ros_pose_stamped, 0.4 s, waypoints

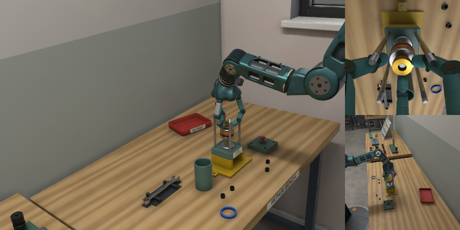R 484 220 173, 0 0 -100, -100 0 0, 39, tips 0 -33 151, 22 12 151, -22 13 151. Base. Camera -562 748 729, 87 -28 -41, -33 -94 -7
pose: {position: {x: 0.4839, y: 0.2204, z: 0.1728}, orientation: {x: -0.708, y: 0.706, z: 0.000, w: 0.000}}
gripper: {position: 0.0387}
thumb: {thumb_x: 0.0000, thumb_y: -0.0329, thumb_z: 0.1515}
index: {index_x: 0.0216, index_y: 0.0125, index_z: 0.1514}
middle: {middle_x: -0.0217, middle_y: 0.0125, middle_z: 0.1510}
base: {forward: 0.0000, left: 0.0000, turn_left: 0.000}

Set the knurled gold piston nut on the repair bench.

pose: {position: {x: 0.4838, y: 0.2204, z: 0.1728}, orientation: {x: -0.708, y: 0.706, z: -0.001, w: 0.000}}
gripper: {position: 0.0324}
thumb: {thumb_x: 0.0000, thumb_y: -0.0265, thumb_z: 0.1509}
index: {index_x: 0.0162, index_y: 0.0097, index_z: 0.1493}
middle: {middle_x: -0.0163, middle_y: 0.0097, middle_z: 0.1494}
